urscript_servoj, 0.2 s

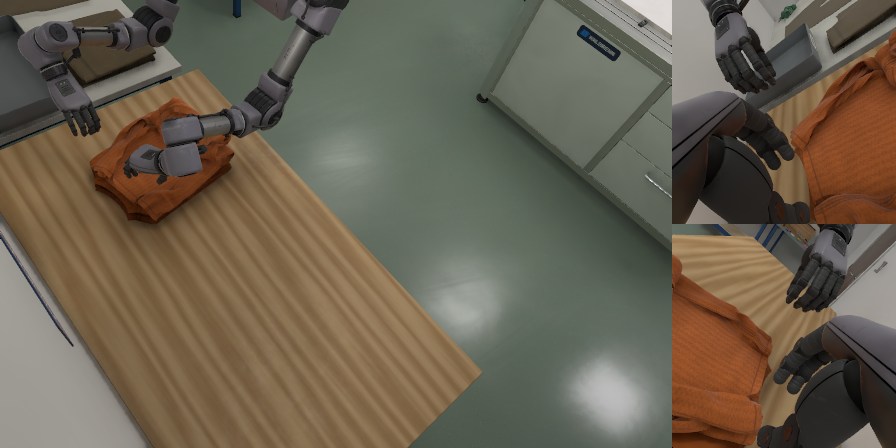R joints 32 -1 85 47 -103 -67, 564 -122 202, 5 16 -99, 10 98 17, 40, tips 15 19 124, 23 74 125, 5 74 126, -13 75 122, -34 75 109. L joints 30 -1 88 47 -103 -66, 554 121 203, 5 -16 -99, -11 98 -17, 40, tips 15 -19 124, 23 -74 125, 5 -74 125, -13 -74 122, -34 -75 109. Torso joints 559. Base. Camera 1013 896 1362, -50 -24 -84, -63 76 16
servoj([0.5623, -0.0173, 1.4750, 0.8160, -1.7937, -1.1776]) # right
rq_move(149) # right
set_thumb([0.015, 0.019, 0.124]) # right
set_index([0.023, 0.074, 0.125]) # right
set_middle([0.005, 0.074, 0.126]) # right
set_ring([-0.013, 0.075, 0.122]) # right
set_little([-0.034, 0.075, 0.109]) # right
servoj([0.5279, -0.0205, 1.5345, 0.8120, -1.8019, -1.1595]) # left
rq_move(149) # left
set_thumb([0.015, -0.019, 0.124]) # left
set_index([0.023, -0.074, 0.125]) # left
set_middle([0.005, -0.074, 0.125]) # left
set_ring([-0.013, -0.074, 0.122]) # left
set_little([-0.034, -0.075, 0.109]) # left
set_torso([0.559])
set_base([0.000, 0.000, 0.0000])

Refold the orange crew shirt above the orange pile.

servoj([0.5617, -0.0163, 1.4762, 0.8168, -1.7943, -1.1772]) # right
set_index([0.023, 0.075, 0.125]) # right
set_middle([0.005, 0.074, 0.125]) # right
set_ring([-0.014, 0.075, 0.122]) # right
servoj([0.5237, -0.0456, 1.5021, 0.7646, -1.7872, -1.2038]) # left
rq_move(160) # left
set_thumb([0.015, -0.023, 0.124]) # left
set_index([0.023, -0.072, 0.125]) # left
set_middle([0.005, -0.072, 0.125]) # left
set_ring([-0.013, -0.072, 0.122]) # left
set_little([-0.034, -0.074, 0.109]) # left
